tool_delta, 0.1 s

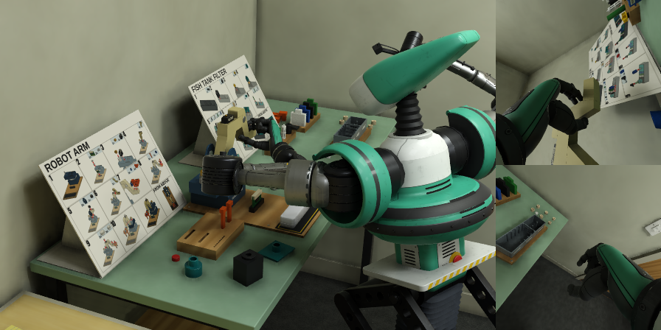R 506 677 2024, 0 100 0, 40 0 92, 29, tips 15 17 124, 15 77 125, 6 44 74, -10 40 66, -21 39 60. L 9 743 1886, -91 -5 41, -39 41 -82, 36, tips 14 -21 124, 24 -72 126, 6 -72 125, -10 -42 57, -22 -41 52. Base. Camera 910, 1 41 91, 100 -2 0

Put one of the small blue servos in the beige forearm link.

R500500500500500500501t501500500i500500500m500500500r500500500l500500499 L500500500500500500507t501503500i500497500m500497500r500501506l501501505 B500500500
